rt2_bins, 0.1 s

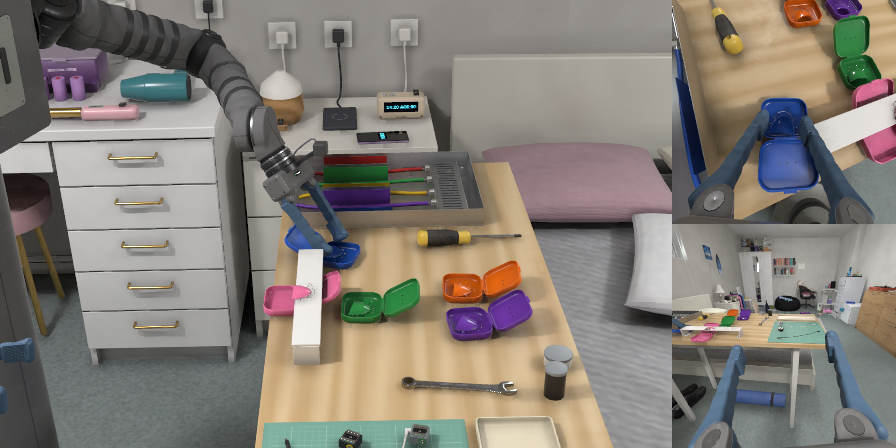R 439 -402 947, 90 42 -7, 43 -89 17, 124. L 593 281 815, 60 -6 -80, -10 -99 0, 48. Camera 1228 -1167 1695, -35 81 -47, 92 38 -3

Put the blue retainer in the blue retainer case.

0 128 128 128 128 128 128 0 128 128 128 128 128 128 156
